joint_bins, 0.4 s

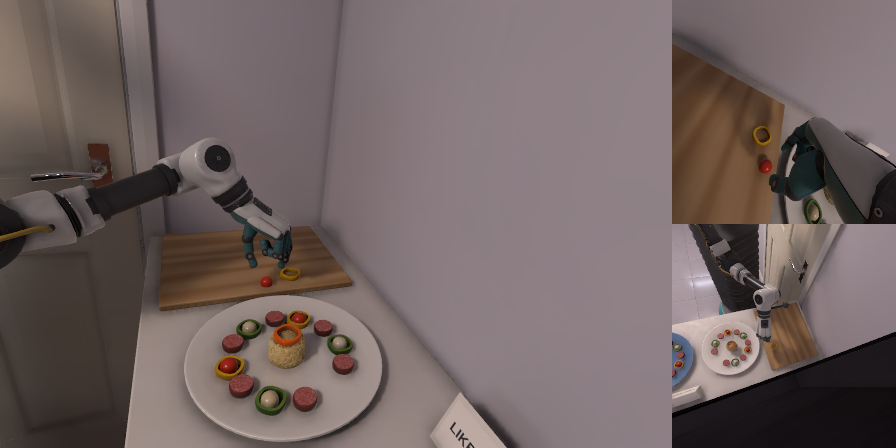R joints 33 0 69 -26 -75 45, 600 -301 69, 0 0 -100, 72 -70 0, 23, tips 15 20 124, 15 73 125, 6 43 74, -10 40 66, -21 39 59. Torso joints 438. Base. Camera 157 -765 432, 75 53 -39, 61 -79 11

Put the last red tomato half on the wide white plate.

129 127 123 127 130 130 52 128 129 128 129 126 128 128 128 128 128 128 128 128 128 129 128 128 128 128
